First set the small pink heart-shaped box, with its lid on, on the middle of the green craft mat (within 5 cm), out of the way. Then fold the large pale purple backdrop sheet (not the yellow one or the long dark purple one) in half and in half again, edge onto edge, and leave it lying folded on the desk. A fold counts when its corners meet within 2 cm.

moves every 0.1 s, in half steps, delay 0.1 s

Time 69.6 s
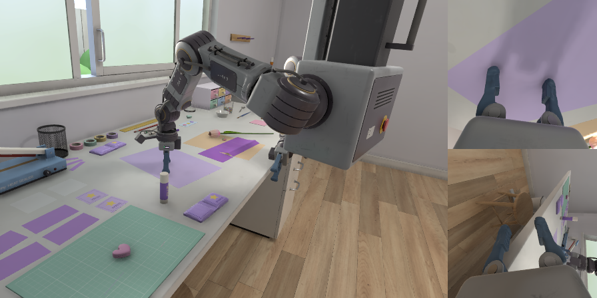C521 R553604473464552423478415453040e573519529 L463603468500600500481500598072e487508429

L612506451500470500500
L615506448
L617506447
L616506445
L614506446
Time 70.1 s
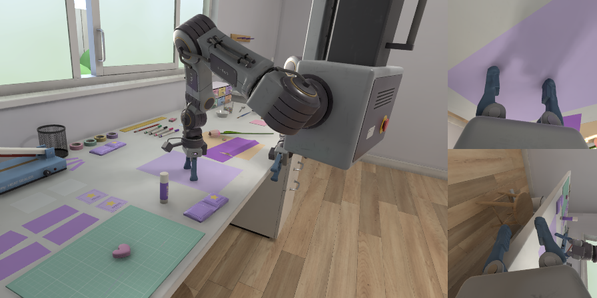C521 R553604473464552423478415453040e573519529 L485603459499600500465500594072e486500423

L610506448
L603506451501500497500
L587506459
L571504467
L548496475
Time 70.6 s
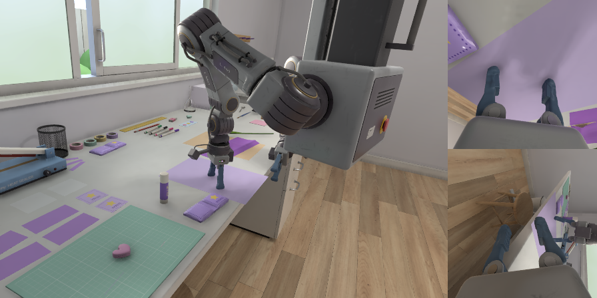C521 R553604472464552423478415453040e573519529 L505603450500600500465500594072e488497424

L526488485
L499478498503500492500
L475470508506500484500
L450474515510500471500
L434480520513500463500
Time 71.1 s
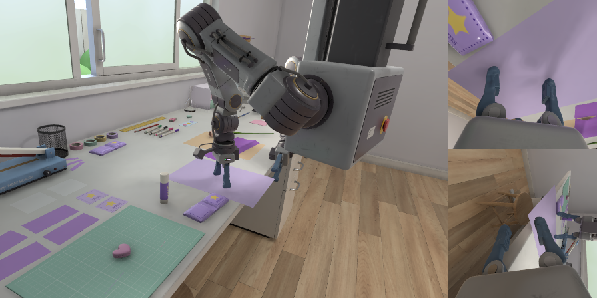C521 R553604472464552423478415453040e573518529 L506599448507600503465500594072e486494418

L423486523515500457500
L418486523516500455500
L416486524518500454500
L416486524518500454500
L419490521518500454500
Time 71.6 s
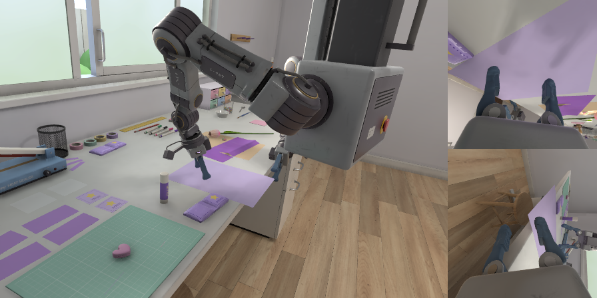C521 R553604472464552423478415453040e573518529 L492597453535593512465501594072e479499406

L426496517519500456500
L444504509515498462500
L463510502512498470500
L481510498
L490506498505500491500
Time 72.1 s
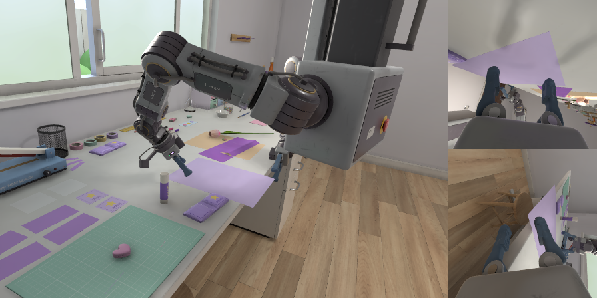C521 R553604472464552423478415453040e573518529 L479597455558578522465501594072e474511402

hold
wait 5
L503500501
hold
hold
hold
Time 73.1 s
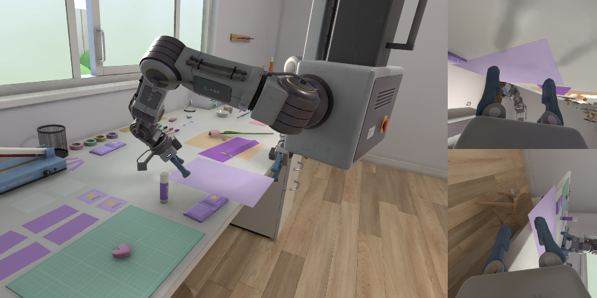C521 R553604472464552423478415453040e573519529 L479597455560577523465500594072e473513402

R494500492 L498508501
R490500483 L495518503
R480500467 L491526504
R474500459 L491530504
R470500455 L493526503
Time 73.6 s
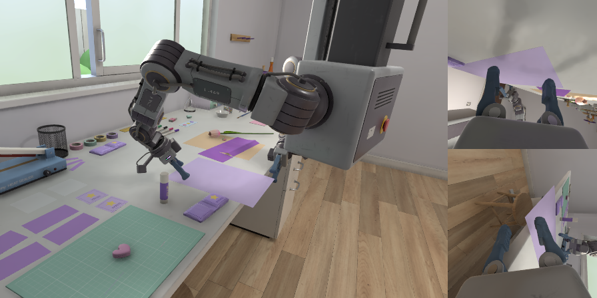C521 R551604469464552423478415453040e571519529 L478600456560576522465500594072e473515403

R472498456 L496520502
R479498466
R486498476500502500460
hold
R497496495
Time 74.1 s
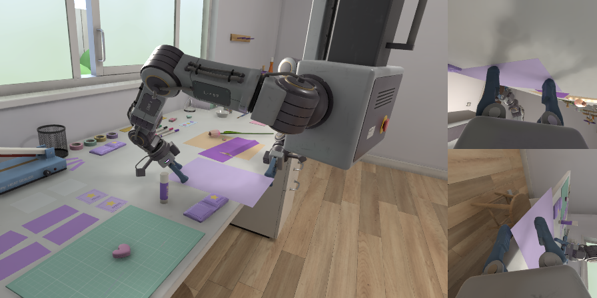C521 R547604462463552423478415453034e566520525 L477602456561576523465500594072e473517404

hold
hold
hold
hold
R500500500
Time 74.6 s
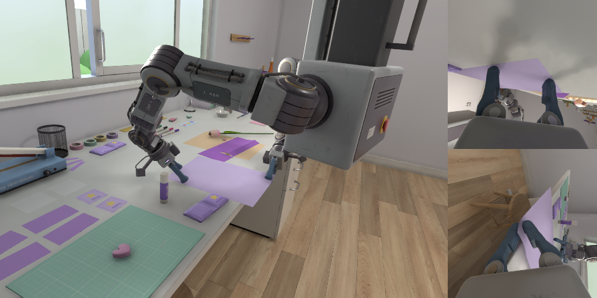C521 R546604461463552423477415453001e566520525 L477602456561576523465500594072e473517404

hold
hold
R500492500495500494500
R498484501490500485500
R498472501483500473500
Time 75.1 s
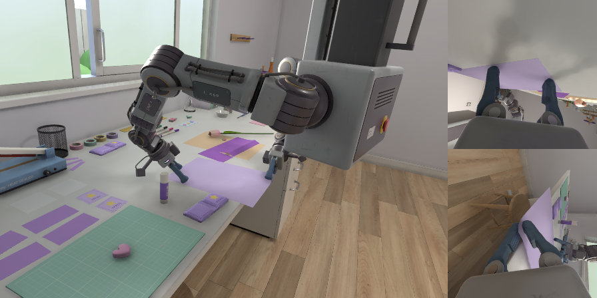C521 R546603461465551422475414455001e566519525 L477602456561576523465500594072e473517404

R496462502473500462500
R491450504462504452500
R486438509448508443500
R478432510438514439500
R474430515432520435500
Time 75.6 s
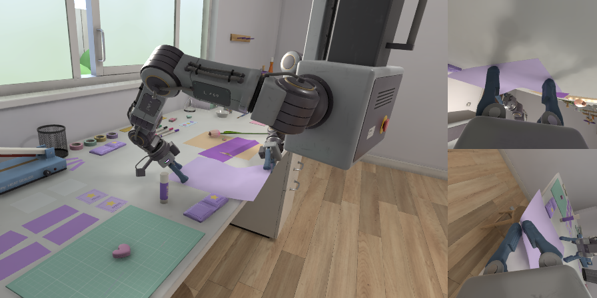C521 R544594462476540412449417476001e568515526 L477602456561576523465500594072e473517404

R467432518429526434500
R459436521430530431500
R450440526434534430500
R445444528438534425500
R438450532444532420500
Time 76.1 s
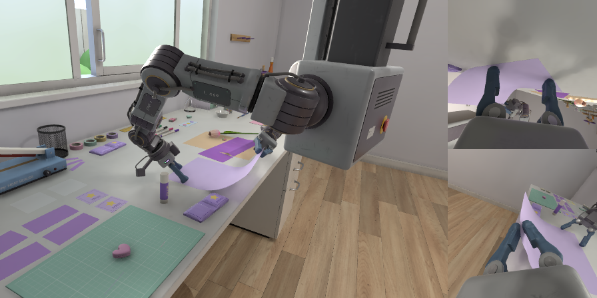C521 R535580467468507406414456526001e581525535 L477602456561576523465500594072e473517404

R432456534451528415500
R425462538454524411500
R422470537457520410500
R420480538461524408500
R420488538467530407500
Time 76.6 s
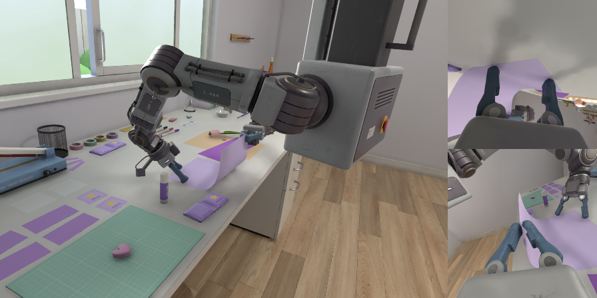C521 R521572474454502411414523545001e585528536 L477602456561576523465500594072e473517404

R422498537473536406500
R424504536480538406500
R426514535488536404500
R428522534492532404500
R432530534495526401500
